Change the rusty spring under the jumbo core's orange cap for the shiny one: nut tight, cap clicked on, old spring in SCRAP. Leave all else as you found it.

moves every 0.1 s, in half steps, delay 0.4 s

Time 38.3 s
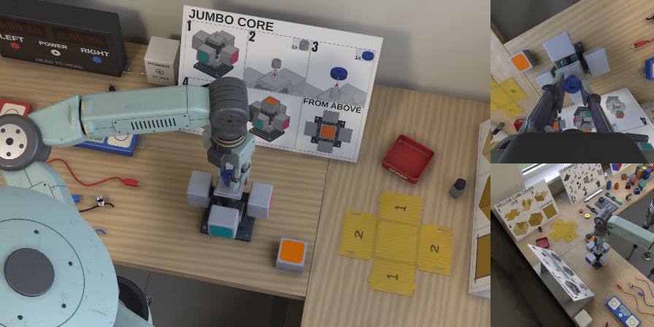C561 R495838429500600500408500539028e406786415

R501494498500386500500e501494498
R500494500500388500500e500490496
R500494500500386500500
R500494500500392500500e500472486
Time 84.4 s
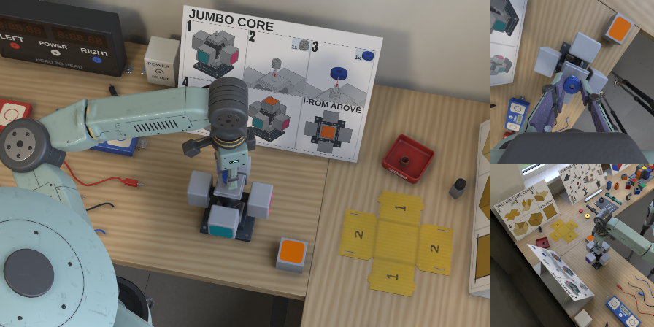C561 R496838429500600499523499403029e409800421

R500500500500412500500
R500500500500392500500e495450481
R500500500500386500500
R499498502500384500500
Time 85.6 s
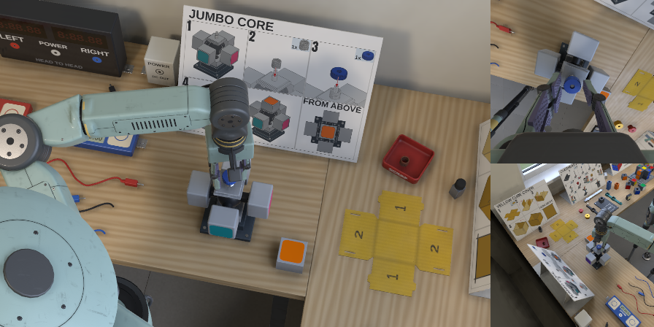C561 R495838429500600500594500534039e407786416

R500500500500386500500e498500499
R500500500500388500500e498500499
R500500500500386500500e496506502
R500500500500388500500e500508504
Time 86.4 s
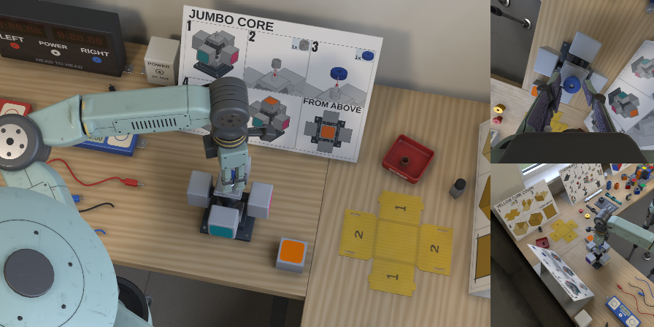C561 R496838429500600500458500591039e407787416

R500500500500386500500e502502501
R500500500500384500500e501506503
R500500500500386500500e501494498
R500500500500386500500e501496498
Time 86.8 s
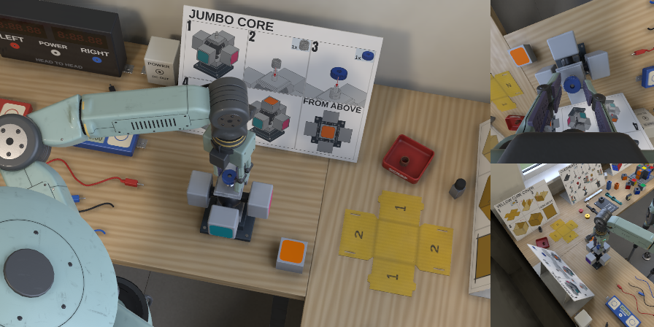C561 R496838429500600500405500530039e407786415

R500500500500386500500e500492496
R500500500500386500500e500500500
R500500500500394500500
R500500500498432499500
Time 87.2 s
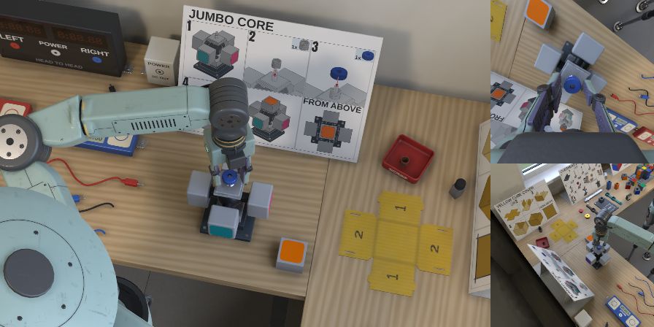C561 R496838429500600500414500449039e407786415

hold
R500500500500496500500
R500500500500500500479
hold
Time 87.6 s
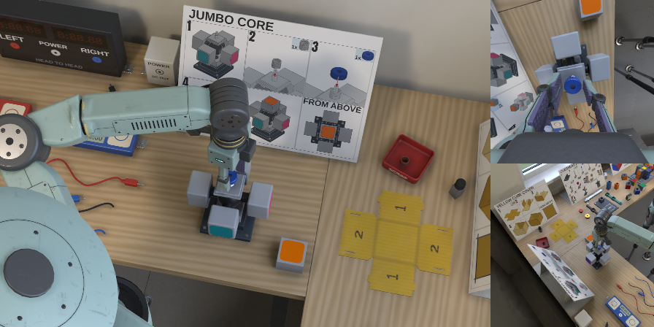C561 R496838429500600500475500403039e407783414

hold
hold
hold
hold
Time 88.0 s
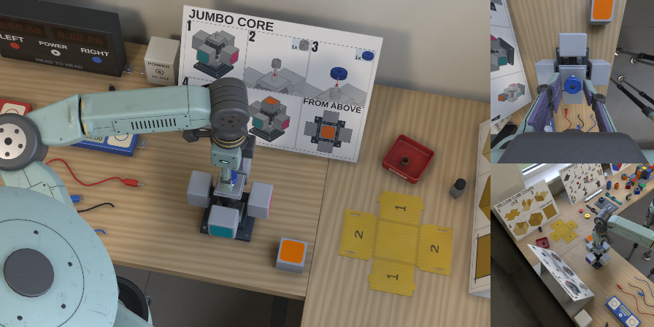C561 R496838429500600500479500402036e406783414

hold
hold
R502500501500508500500
R502500501500546500500
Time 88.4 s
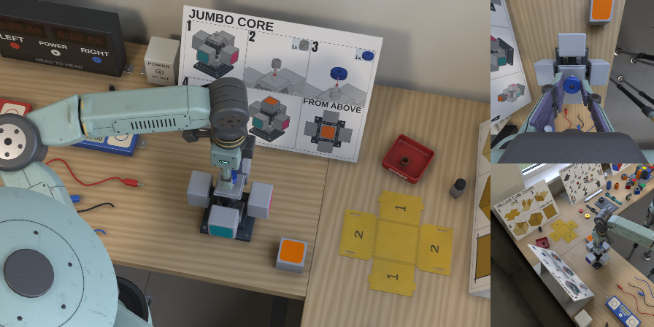C561 R495838429500600500479500402028e406783414

R502500501500588500500e502544523
R502500501500610500500
R502500501500616500500
R502500501501616498500
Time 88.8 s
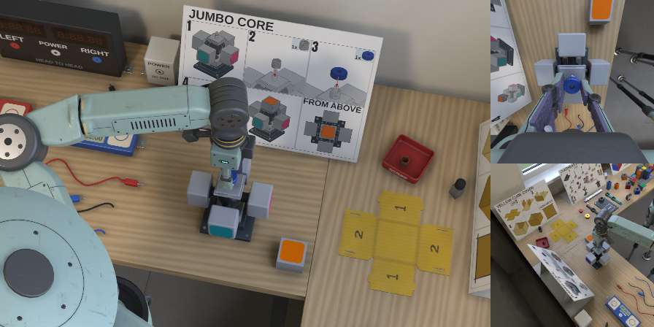C561 R495838429500600500474500404028e407784414

R502500501501616498500e505518508
R502500501501614498500e502504501
R502500501501616498500e498500499
R502500501500616500500e499504502
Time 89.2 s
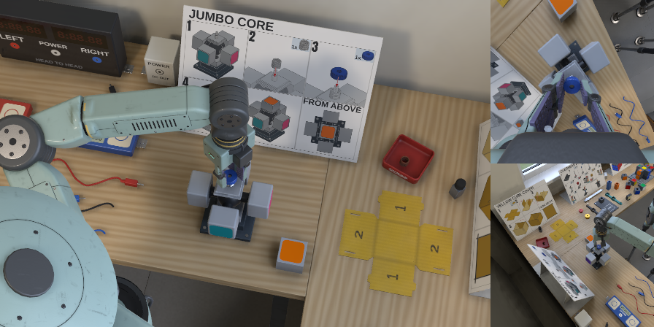C561 R495838429500600500413500451028e408794419

R502500501500616500500e498498499
R502500501500614500500e500500500
R502500501500614500500e498498499
R502500501498614499500e499504502
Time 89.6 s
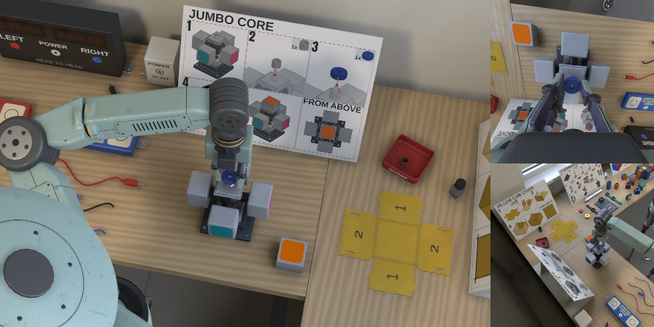C561 R495838429500600500405500531028e408795419

R502500501498612499500e498498499
R501500498500614500500e497504501
R501500498500614500500e500500500
R500500500498616499500e499506502
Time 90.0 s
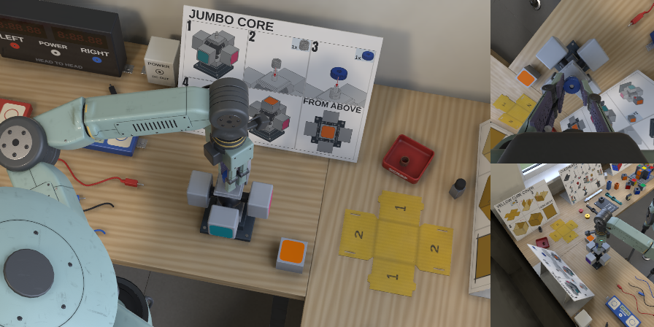C561 R495838429500600500460500591028e408795419

R500500500498614499500e498498499
R500500500500616500500e500502500
R500500500500614500500e501496498
R500500500500614500500e502502501
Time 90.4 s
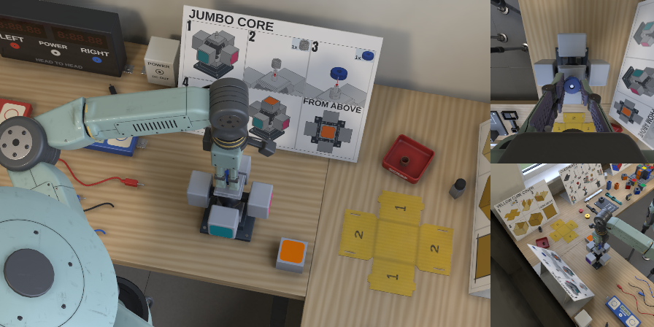C561 R495838429500600500540500592028e408795419

R500500500500614500500e500498500
R500500500500612500500e501506503
R500500500500614500500e500500500
R500500500500612500500e500500500
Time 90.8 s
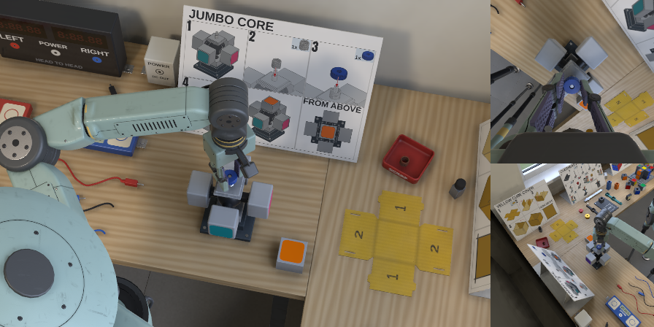C561 R496838429500600500595500531028e408795419

R500500500500616500500e499494497
R500500500500616500500
R500500500500606500500e507526511
R500500500500566500500
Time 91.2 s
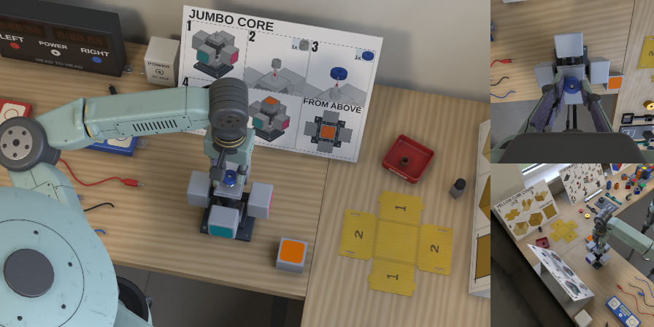C561 R496838429500600500587500451028e408795419

R500500500500526500500
hold
hold
R499500502500500500511
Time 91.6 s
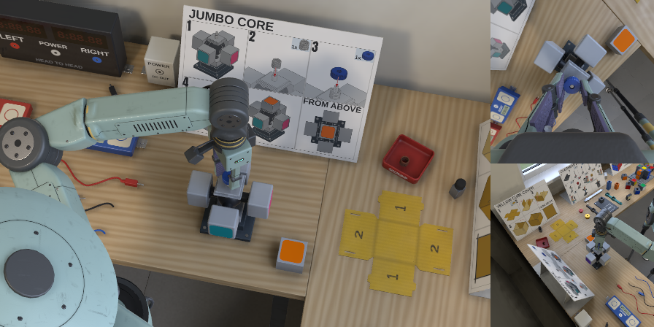C561 R496838429500600500527500404028e408799421

hold
hold
hold
R501500498500492500500
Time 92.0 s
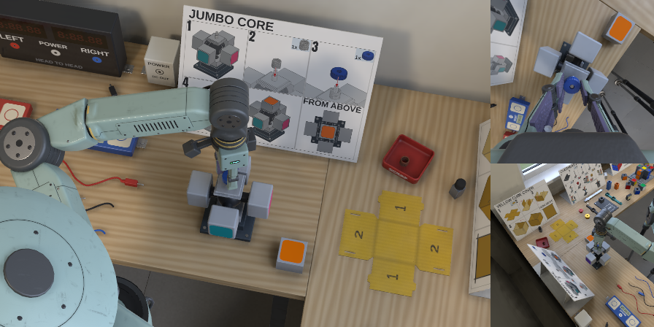C561 R496838429500600500523500403028e408799421

R501500498500454500500
R500500500500412500500
R500500500500390500500
R500500500500386500500
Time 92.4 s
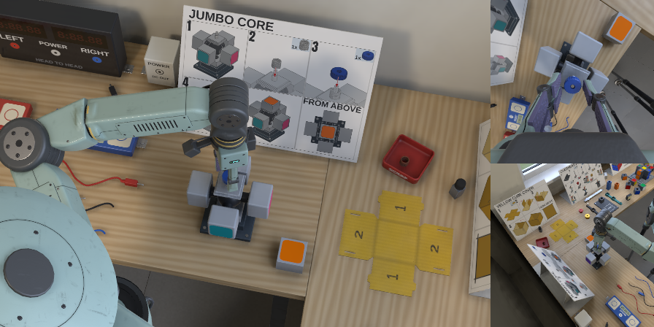C561 R495838429500600500523500403039e408799421

R500500500500384500500e494448475
R500498500501386498500e496466483
R500498500501388498500e498484492
R500500500500384500500e498498499
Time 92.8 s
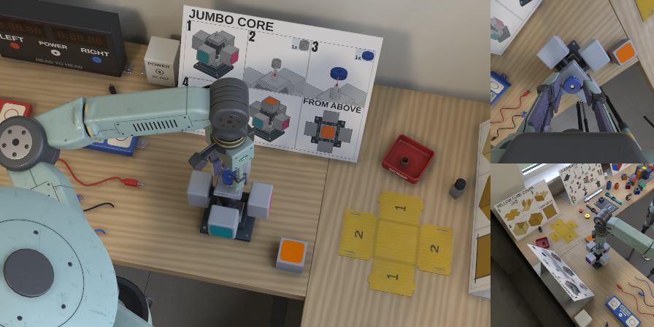C561 R496838429500600500576500435039e407791418

R499500502500386500500e499496497
R500500500500388500500e499506502
R500500500500386500500e499504502
R500500500500386500500e501506503
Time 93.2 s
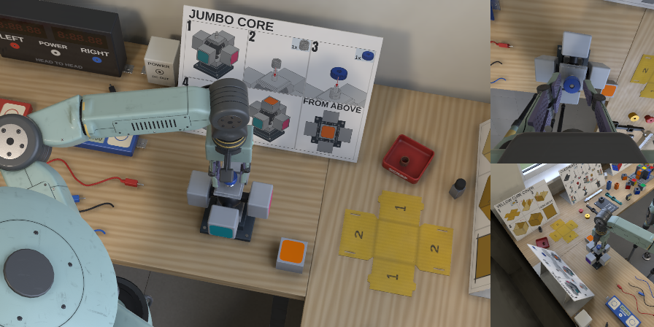C561 R496838429500600500599500513039e407786415

R500500500500386500500e499494497
R500500500500386500500e498498499
R500500500500384500500e499504502
R500500500500386500500e500500500
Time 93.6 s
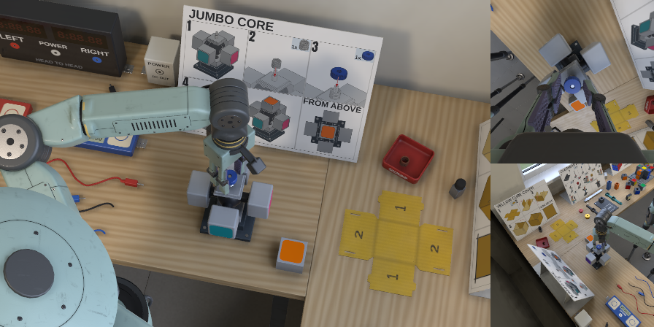C561 R496838429500600500557500582039e407787416

R500500500500388500500e500500500
R500500500500386500500e499494497
R500500500500386500500e499504502
R500500500500384500500e499494497
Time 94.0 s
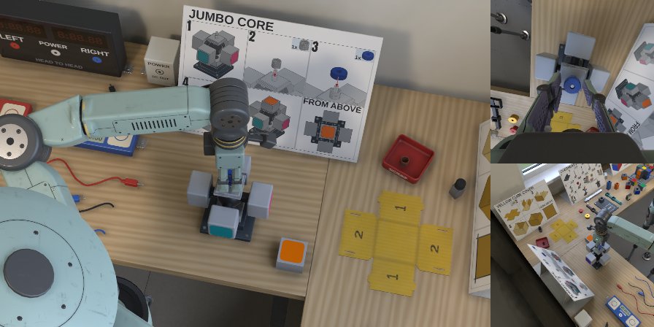C561 R495838429500600500477500597039e407787415

R500500500500386500500e500500500
R500500500500386500500e501498498
R500500500500384500500e501506503
R500500500500386500500e501506503
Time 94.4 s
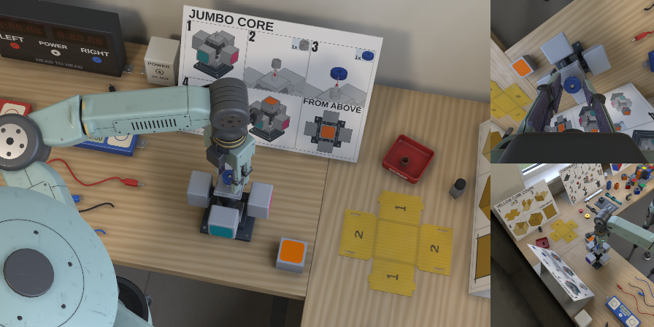C561 R496838429500600500413500549039e407786415

R500500500500388500500e500500500
R500500500500388500500e500500500
R500500500500384500500e499494497
R500500500500392500500
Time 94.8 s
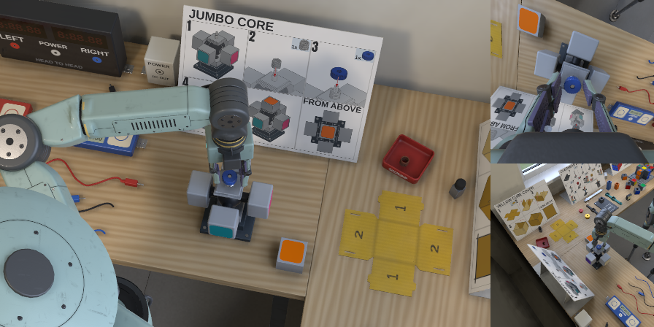C561 R496838429500600500405500467039e407787415

R500500500500430500500
hold
hold
R500500500500500500479
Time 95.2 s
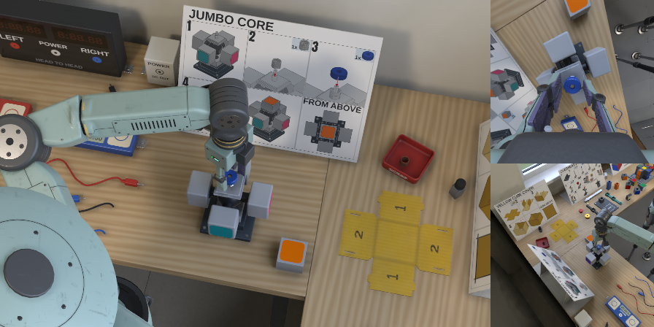C561 R496838429500600500460500409039e407784414

hold
hold
hold
hold
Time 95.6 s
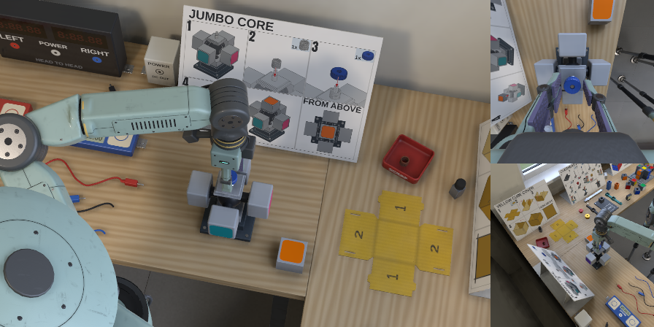C561 R496838429500600500479500402039e407782413

hold
hold
hold
R501500503500508500500
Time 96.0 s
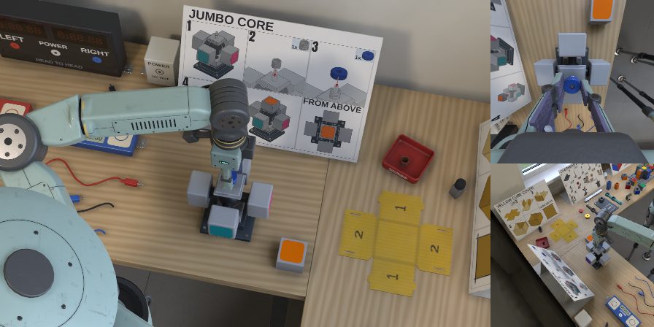C561 R496838429500600500479500402028e407782413

R501500503500546500500
R502500501500588500500e498546522
R502500501500608500500
R502500501500612500500
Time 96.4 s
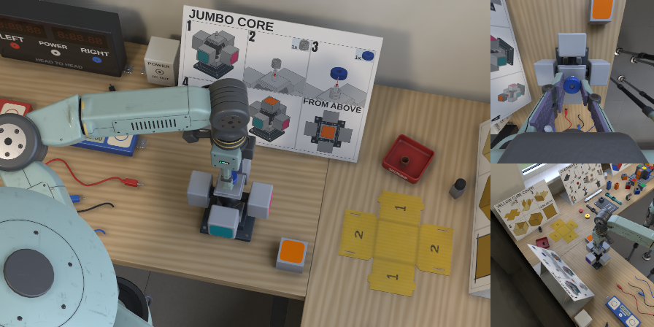C561 R496838429500600500478500402028e407783414

R502500501500616500500
R502500501500616500500e504522509
R502500501500614500500e501512506
R502500501500612500500e500498500
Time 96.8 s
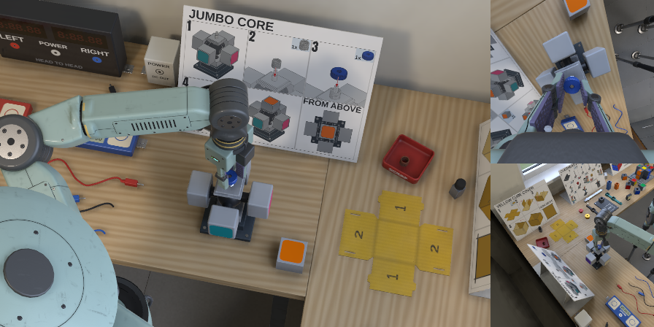C561 R495838429500600500426500433028e407792418

R502500501500616500500e501506503
R502500501500616500500e501496498
R502500501500614500500e502502501
R502500501500614500500e501494498
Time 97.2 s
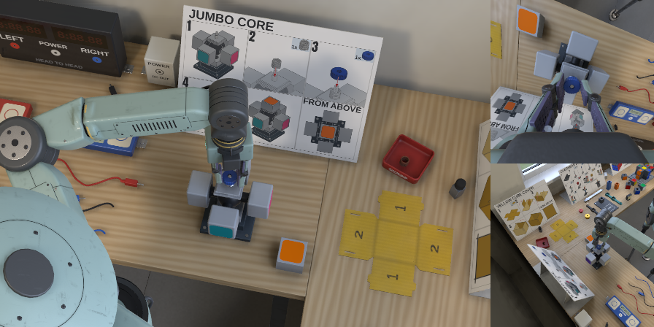C561 R495838429500600500400500510028e407795419

R502500501500616500500e499504502
R503500499500612500500e503494499
R503500499500614500500e501504503
R501500498500616500500e499494497
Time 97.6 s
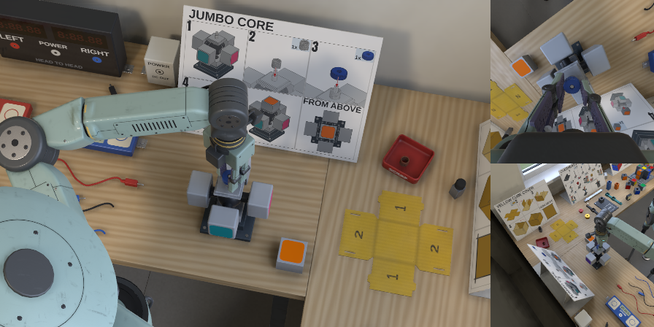C561 R495838429500600500441500581028e407795419

R500500500500612500500e500502500
R500500500500614500500e499494497
R500500500500614500500e501504503
R500500500500612500500e498496499
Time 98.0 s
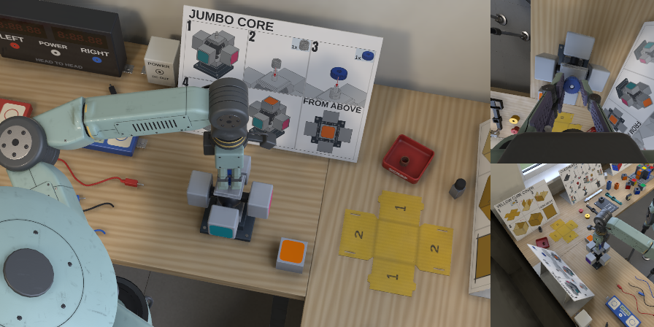C561 R495838429500600500519500598028e408795419

R500500500500616500500e499506502
R500500500500614500500e499496497
R500500500500612500500e499506502
R500500500500612500500e498496499
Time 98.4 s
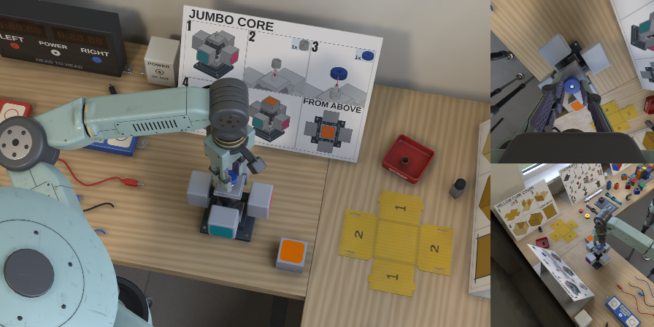C561 R496838429500600500585500552028e408795419

R500500500500616500500e499504502
R500500500500614500500e500502500
R500500500500616500500e499506502
R500500500500610500500
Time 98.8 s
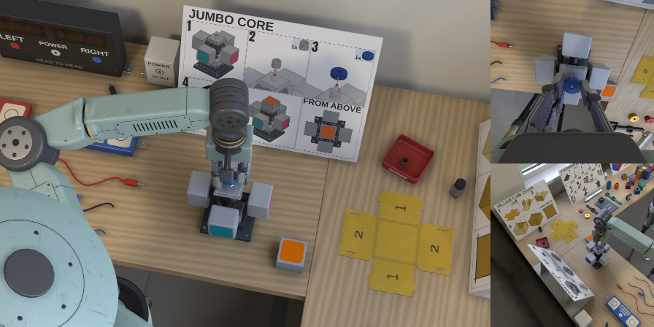C561 R496838429500600500596500472028e408795419

R500500500500572500500
hold
hold
hold
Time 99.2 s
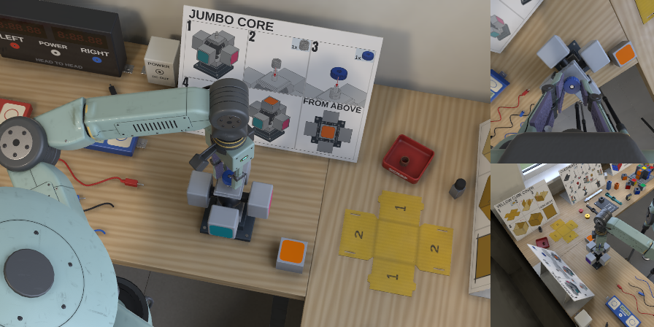C561 R495838429500600500546500411029e408797420

R500500500500502500514
hold
hold
hold
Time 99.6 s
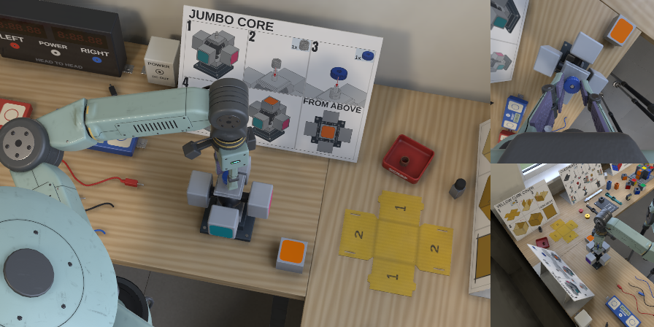C561 R495838429500600500527500404028e408799421

hold
hold
hold
hold
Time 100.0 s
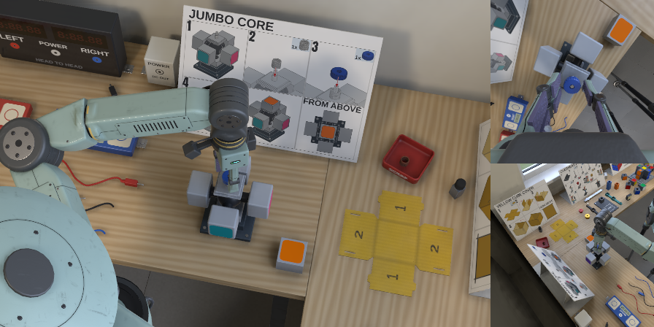C561 R496838429500600500526500403042e408799421

R500482500
R503464499500498500540
R514452490500488500540
R528456477500478500540
R545470465500468500536e538452500
R557490453500464500500e546454502
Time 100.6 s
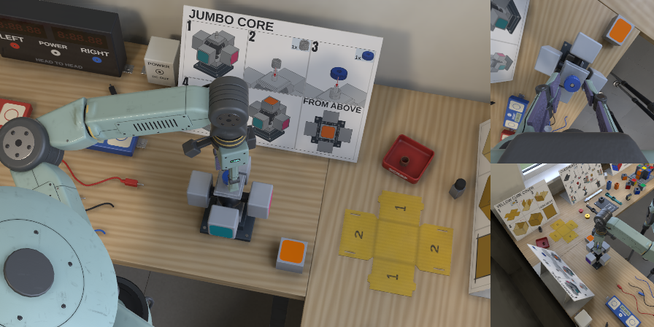C561 R496834429500600500526500404043e409797421

R563506447500462500500e552460504
R562518449500462500500
R560526453498462499500e555486510
R559534454499462497500e557512521
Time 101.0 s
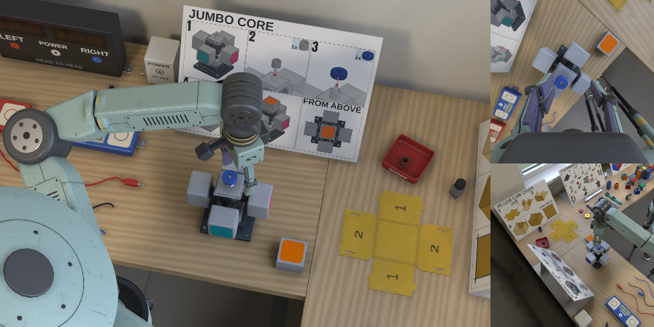C561 R504828422500600500546500411073e416788421

R554544458501462498500e556516520
R549552460500464500500e555526522
R541560464500464500500e549538523
R537568471499462497500
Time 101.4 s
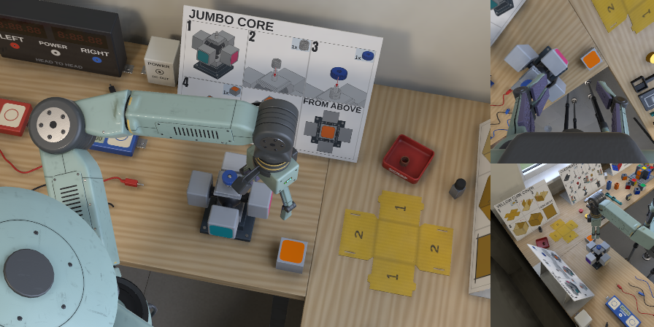C561 R517833411500600500569500428084e429784423

R526576481499462497500
R515576488500464500500
R503572495500466500500
R496566502501468498500
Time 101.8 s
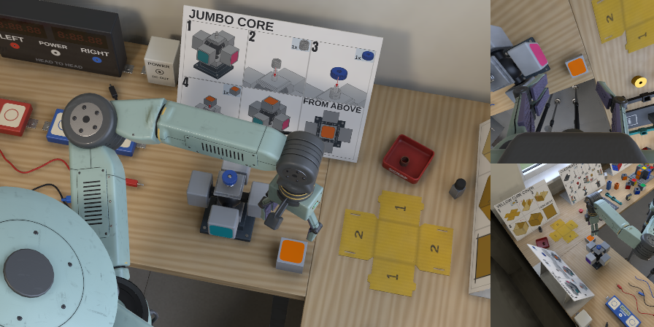C561 R527846404500600500586500449084e440790428

R494546506499476497500
R495530504498486499500
R496516502500492500500
hold
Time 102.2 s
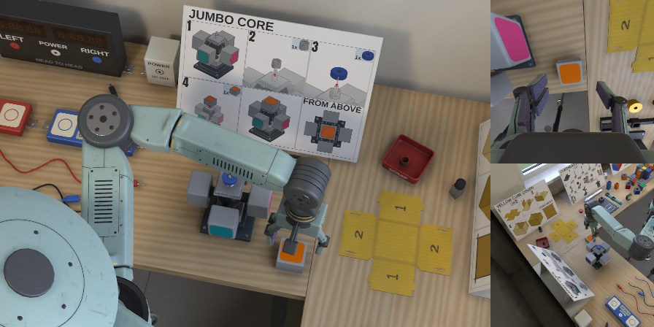C561 R528862403500600500596501473084e442794429

hold
hold
hold
R500518500
